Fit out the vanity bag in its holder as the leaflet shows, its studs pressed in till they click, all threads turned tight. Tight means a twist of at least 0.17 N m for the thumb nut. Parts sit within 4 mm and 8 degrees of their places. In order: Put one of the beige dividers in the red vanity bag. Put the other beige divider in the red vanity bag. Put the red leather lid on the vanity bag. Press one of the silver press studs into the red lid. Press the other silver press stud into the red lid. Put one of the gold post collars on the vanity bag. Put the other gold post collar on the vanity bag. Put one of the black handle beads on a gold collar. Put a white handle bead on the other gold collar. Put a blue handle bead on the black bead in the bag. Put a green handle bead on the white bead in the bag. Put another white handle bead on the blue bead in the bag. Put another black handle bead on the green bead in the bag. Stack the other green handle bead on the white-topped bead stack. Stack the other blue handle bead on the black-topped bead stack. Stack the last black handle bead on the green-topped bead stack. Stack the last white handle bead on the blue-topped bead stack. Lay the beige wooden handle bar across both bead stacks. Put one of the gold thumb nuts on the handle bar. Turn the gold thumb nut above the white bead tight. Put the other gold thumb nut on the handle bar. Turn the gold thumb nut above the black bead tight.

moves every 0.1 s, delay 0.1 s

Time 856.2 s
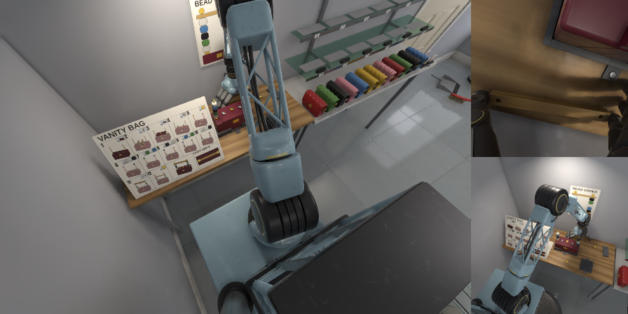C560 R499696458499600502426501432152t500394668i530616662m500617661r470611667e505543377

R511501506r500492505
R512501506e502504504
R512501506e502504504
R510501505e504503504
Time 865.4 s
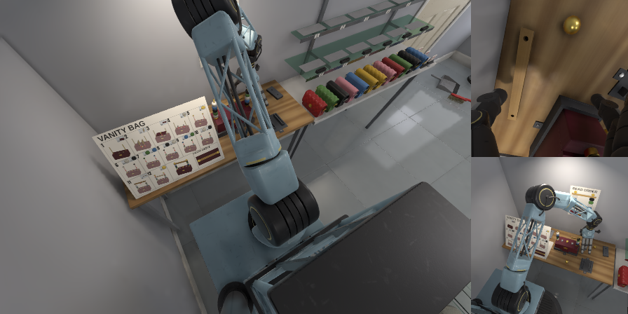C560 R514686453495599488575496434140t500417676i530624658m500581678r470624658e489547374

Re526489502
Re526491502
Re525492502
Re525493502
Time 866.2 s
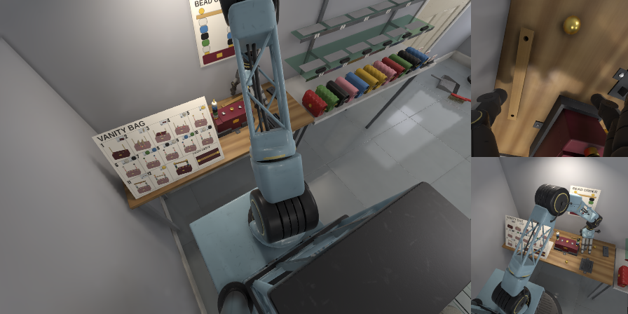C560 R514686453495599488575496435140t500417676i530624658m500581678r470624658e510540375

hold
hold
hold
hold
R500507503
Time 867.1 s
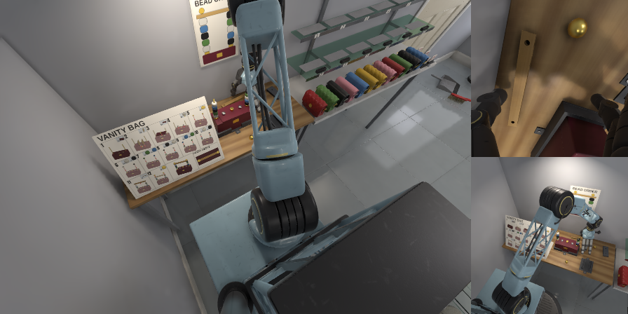C560 R514691455494599488576497435140t500417676i530624658m500581678r470624658e511544379

R500503500
R500500500
hold
Rt500502500m500498500r500501499
R501500499t500506500m500495500
R501500498t500509500m500492500
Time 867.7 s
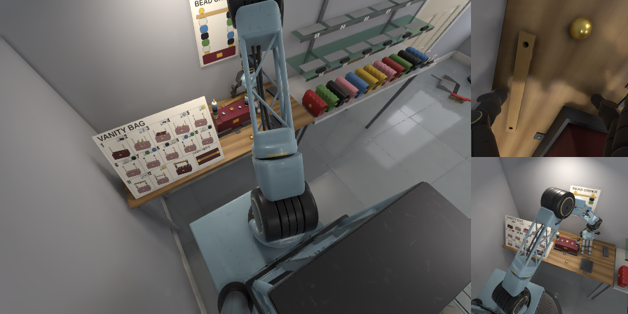C560 R514693455494599488575497434140t500418676i530624658m500581678r470623658e511545379

R501500497t500511500m500490500
Rm500489500
R500500498t500506500m500489500
R501500497t500505500m500488500
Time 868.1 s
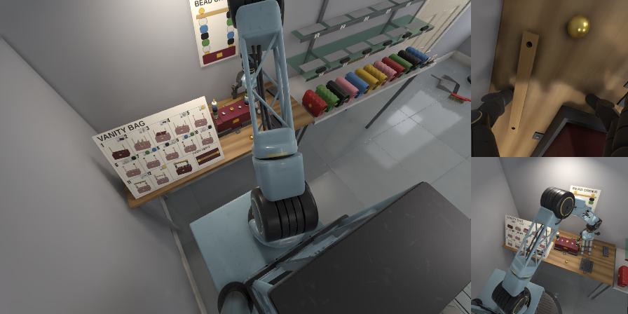C560 R514693454494599489575497434118t500428676i530624658m500570678r470623659e511544379

R501500497t500506500m500488500
R501500498t500507500m500488500
R501500498t500509500m500495500
R501500497t500509500m500495500
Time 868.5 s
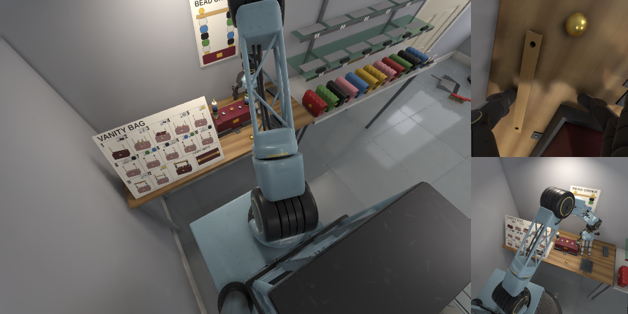C560 R514693453494599489575497434096t500435676i530624658m500554678r470623659e511544379

R501500497t500509500m500496500
R500500498t500509500
R500500498t500499500i500501499m500497500e503498499
R501499498t500502500i500499501m500490499r500500499e504498499
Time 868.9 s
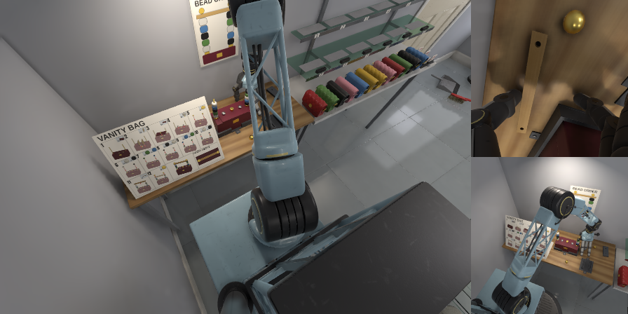C560 R515693452494599488575497434083t500444676i530624658m500550678r470623659e512543378

R502499498t500508500i500495504m500484498r500496503
R501500498t500501500i500502498m500502500r500503497
R500500497t500503500
R500500497t500501500r500508493
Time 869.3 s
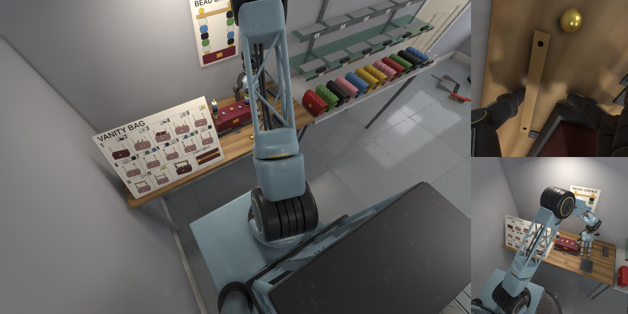C560 R515693452494599489575497434069t500447676i530620661m500539677r470617664e512543378

R500500497t500502500r500503497
R501500497r500505496
hold
R501500498r500503497
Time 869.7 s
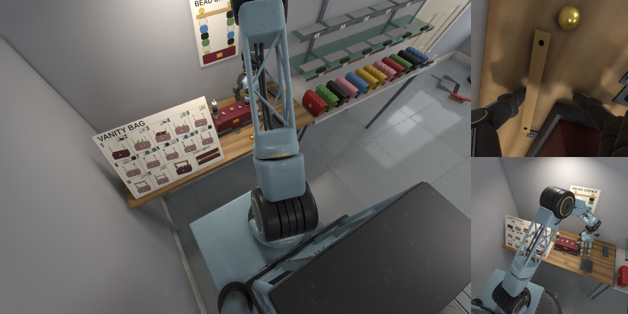C560 R515693450494599489575497434079t500447676i530625657m500549678r470621661e513542377

R501501497r500504496
R501500497
R500498500
R498495502
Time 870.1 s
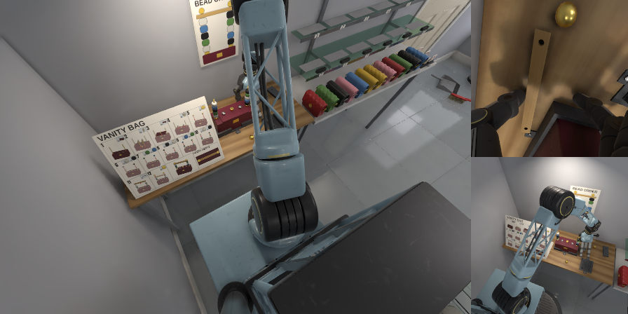C560 R516693449494599489575497434079t500448676i530625657m500549678r470621660e513541377

R498490502
R500487501
R501490500
R500496500
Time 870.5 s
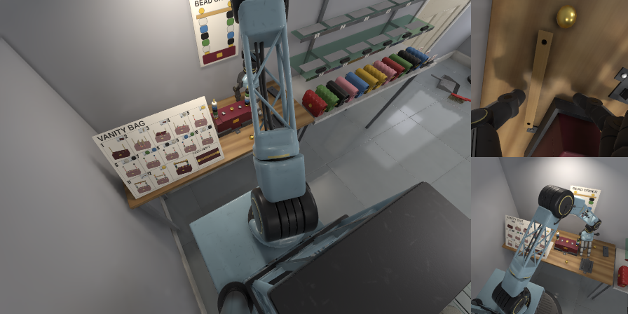C560 R515689450494599489575497434079t500448676i530625657m500549678r470621660e512540375

hold
hold
R500495500t500502500m500498500r500504497
R500490500t500505497m500495496
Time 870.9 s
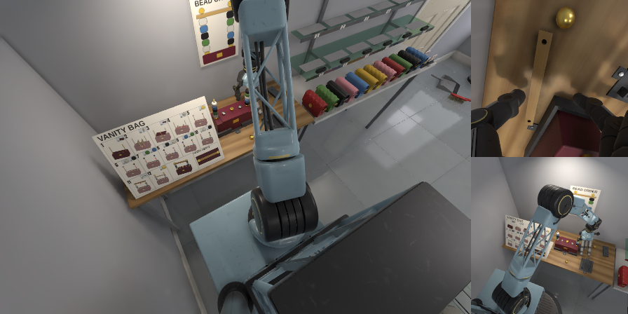C560 R515688450494599488575497434078t500448676i530625657m500549678r470621660e512540375

R500489502500501500500t500509492m500491491
R500492505499503500500t500511488m500490487
R499496507498505501500t500511484m500490486
R498498508498506501500t500511488m500490490
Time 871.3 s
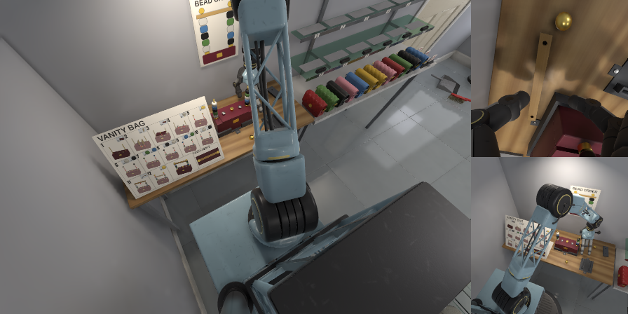C560 R515684452493599488573496432054t500460665i530625657m500537665r470625657e512539374

R497500508498506501500m500490495
R497502507499506501500m500491499
R498503507499505501500t500503500m500495500
R498504505499504500500t500503501m500497500
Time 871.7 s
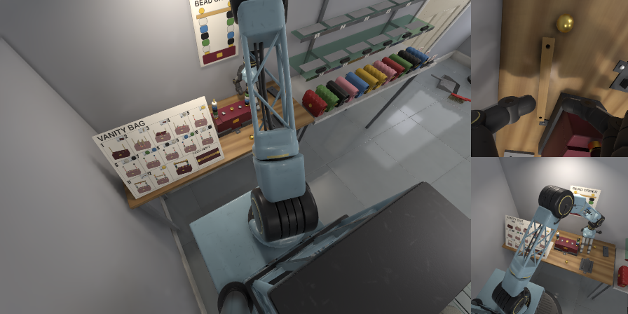C560 R514685455491599486567496426035t500468656i530625657m500526660r470625657e512542377

R498506504499504500500t500497504
R498507503499503500500t500501500i500498502m500495498r500498502
R500507502t500502500i500500499m500499500r500500499
R500508501t500503499i500499500m500499500r500499500
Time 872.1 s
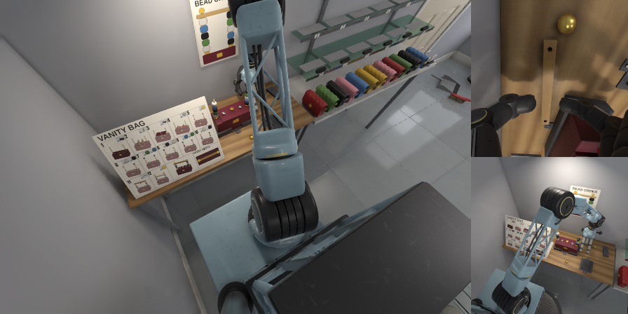C560 R513687456490598485564494423031t500469658i530624658m500523659r470624658e511544379

R500506500t500505498i500497503m500496498r500497502
Rt500503500i500501499m500501501r500501499
Rm500502501
Ri500501499
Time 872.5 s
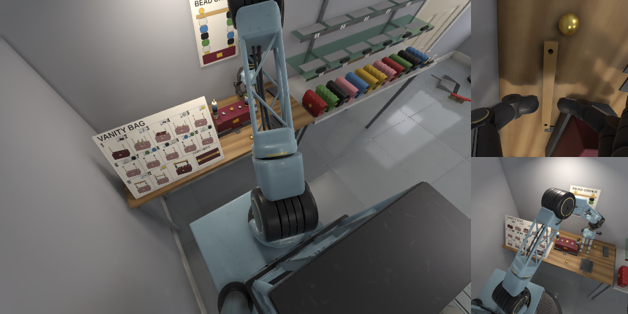C560 R513689456490598485564495423028t500472658i530622660m500523660r470623658e511545380

R500501500m500502500
R500508500500501501500i500503497
R499516500i500504496r500501500
R500518500
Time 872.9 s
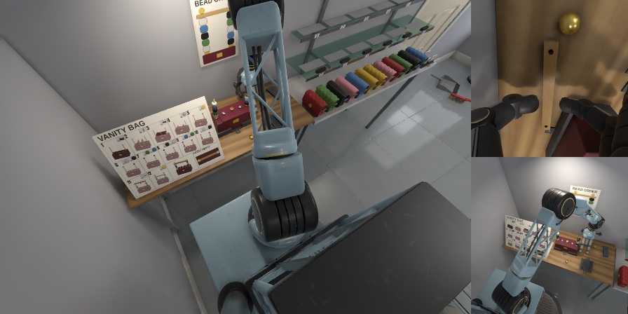C560 R513692456489598485563495422029t500472658i530621660m500525660r470625657e512547381

R499515500i500503497
R500508499
hold
Ri500503497
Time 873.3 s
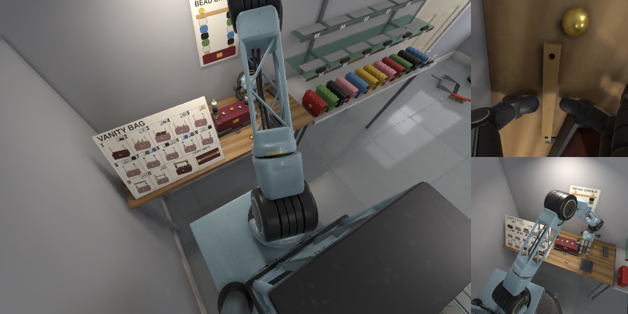C560 R513697456489598485563495423029t500473658i530620661m500525660r470625657e512549383

hold
Rt500502500i500505495m500498500
Rt500505500m500495500
hold
Rt500504500m500495500
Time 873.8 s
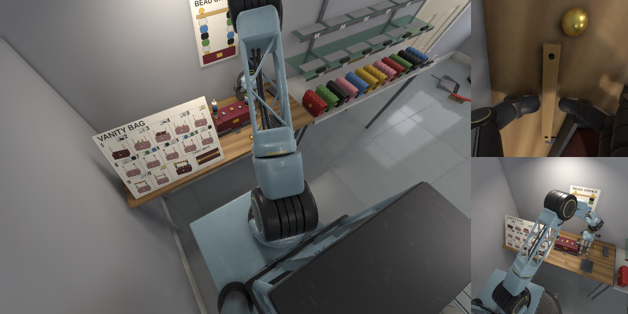C560 R513696456489598485563495423023t500476658i530619662m500522660r470625657e512549383

Rt500503500m500495500
Rt500503500m500495500
Rt500503500m500495500
Rt500504500m500495500
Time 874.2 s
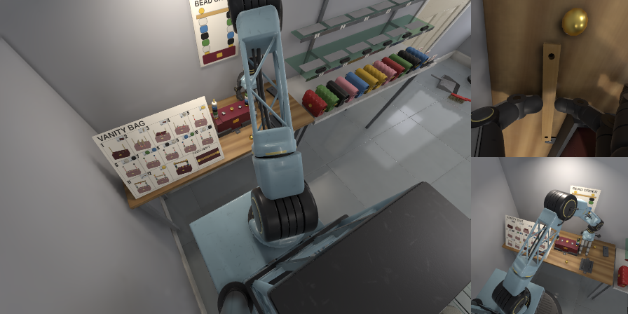C560 R513696456489598485563495423014t500479658i530619662m500516660r470625657e512549383

Rt500504499m500495500
Rt500502498i500505496m500496498
R499500500i500503497m500495497r500498502
R500494500t500502497i500502498m500494496r500496503
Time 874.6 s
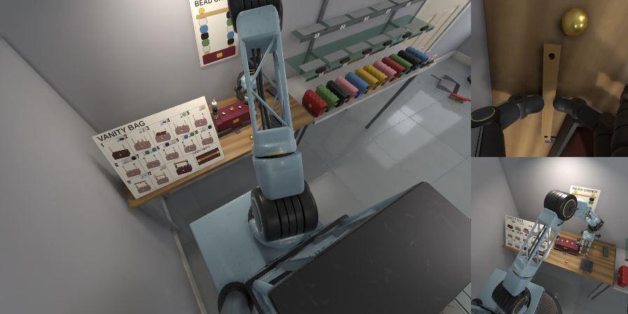C560 R513696456489598485563495423013t500479658i530620661m500515661r470625657e512549383

R500486500t500505497i500499500m500492496r500496504
R502479500501500500500r500496503
R504477499t500506498i500501499m500491496r500494504
R507470499500500501500e509483488
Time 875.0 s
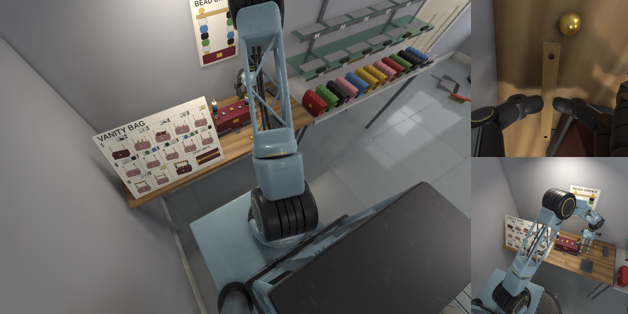C560 R514689456489598486563496422012t500479658i530615665m500515660r470618662e512545379

R510463498500501501500t500507497i500503498m500490495r500493505e512479484
R511454495501501502500t500508496m500489494
R509448490501501502500i500502498m500488493r500496503
R505443484501502502500t500509496m500487493r500496503
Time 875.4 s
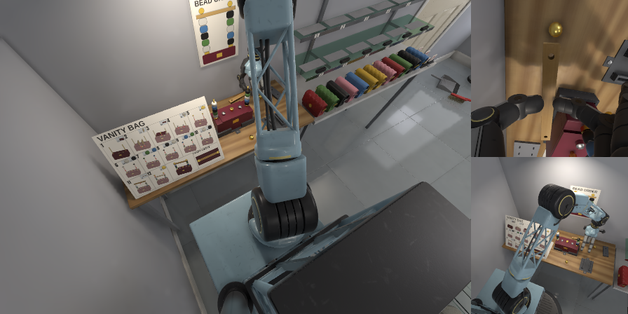C560 R518671454487598488562499422012t500479658i530616664m500515661r470612667e517534370

R500443478501503502500t500509495i500499501m500486492
R494445473501504501500i500495503r500497502
R488449469502505501500t500510494m500485491r500497502
R481457464502506501500
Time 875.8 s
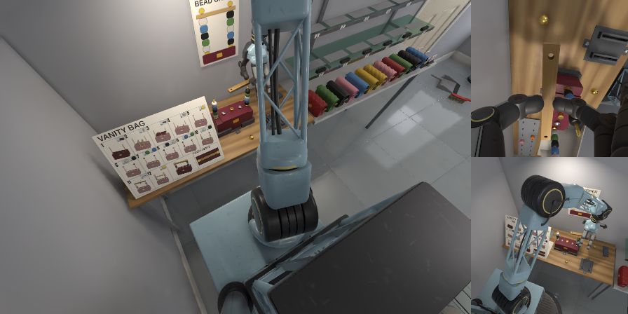C560 R517650445485598491558502419012t500480659i530613666m500515661r470609669e517522357

R477465461501506501500t500511494i500495503m500483490r500497502
R473476460501506502500i500494504r500497502
R473485461501506502500t500512493i500493504m500482489r500497502
R478495467501505501500
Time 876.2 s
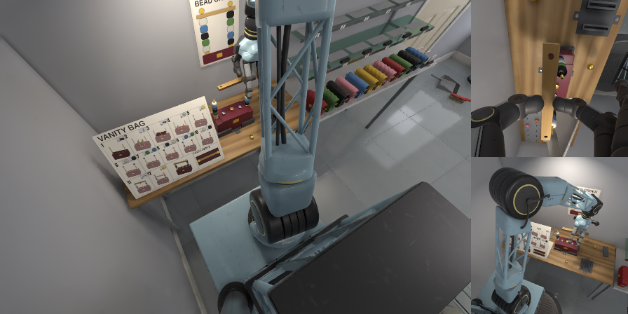C560 R507637429482598496550506414012t500480659i530607670m500515661r470606671e518510335

R485503478501504501500t500513493i500496502m500481488r500498501
R491510489
R496512495t500514492i500497502m500479487r500498501
R499509499i500497502r500497501
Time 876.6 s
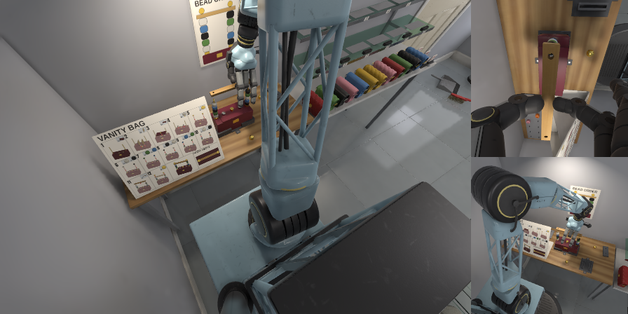C560 R501639421480598498546508412012t500480659i530603672m500515660r470603672e518506326

R500504500i500497502m500478486r500496502
hold
Rt500515491i500497501m500477485r500496502
hold
R499502502498499498500t500516490i500497501m500476484r500496501
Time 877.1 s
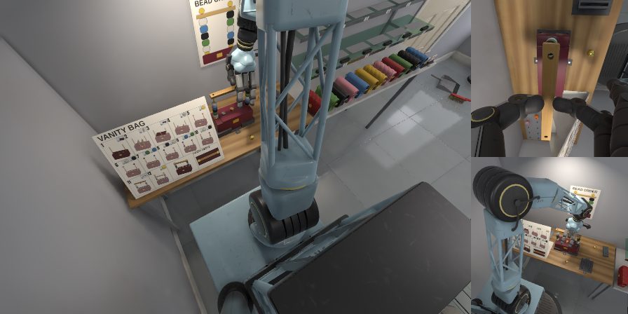C560 R501641421480598498546507412012t500480659i530597675m500515660r470598675e517507327

R499505503496498497500
R498508503
R500508500i500498501r500499501
R501506499
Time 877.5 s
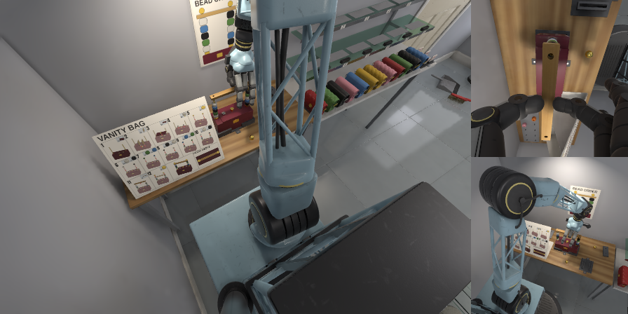C560 R500643421483598494548503412012t500480659i530596675m500515660r470595676e516508330

R500505500
R500504500
hold
hold
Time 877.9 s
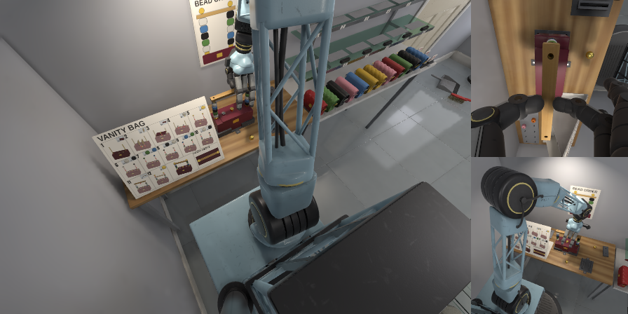C560 R501645421483598494548503412012t500480659i530595676m500515660r470594676e515509332

hold
R499497500
R499493500
R500492501499499500500
R500493501
